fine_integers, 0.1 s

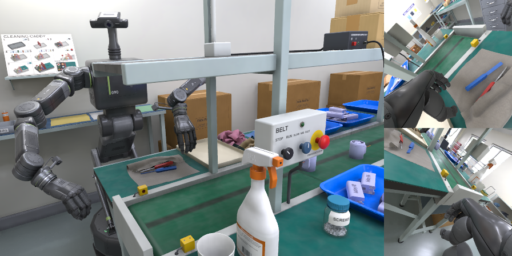R 626 -341 -26, 14 16 -98, 65 73 21, 26, tips 15 26 125, 21 67 125, 4 67 125, -13 68 121, -28 69 109. L 554 89 82, 0 0 -100, -97 26 0, 49, tips 15 -15 124, 21 -79 125, 4 -79 125, -13 -79 121, -28 -82 109. Base. Camera 1483 -398 461, -83 48 -27, 51 86 -5
62637,-34138,-2642,10799,28568,3036,2619,1507,2594,12464,2133,6709,12542,403,6715,12503,-1267,6790,12148,-2792,6949,10899,55374,8892,8216,-19141,24864,-9,4941,1473,-1468,12387,2129,-7912,12504,414,-7907,12545,-1287,-7932,12113,-2783,-8211,10940,0,0,0

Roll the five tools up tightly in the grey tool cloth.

62638,-34138,-2666,10797,28570,3033,2576,1505,2604,12464,2137,6715,12540,406,6669,12548,-1280,6809,12145,-2755,6925,10902,55157,8570,8151,-19264,24775,8,5069,1479,-1306,12437,2127,-8020,12555,415,-8060,12543,-1285,-8091,12114,-2780,-8320,10939,0,-9,1
